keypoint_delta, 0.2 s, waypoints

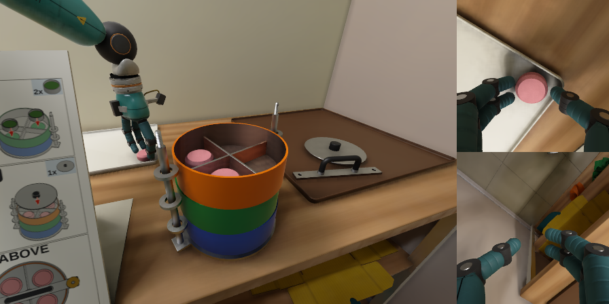R 442 117 97, 1 100 -1, -87 1 49, 30, tips 0 -24 145, 12 23 146, -12 23 147. L -215 232 412, 0 100 0, 74 0 -67, 44, tips 0 31 145, 12 -30 147, -12 -31 147. Base. Head 24 30. Camera 261, 0 50 87, 100 0 0

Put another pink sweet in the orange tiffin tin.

R500502499504500499496499503t500500500i500500500m500500500 L500508500497500503503500497t500496500i500504500m500505500 B500500500
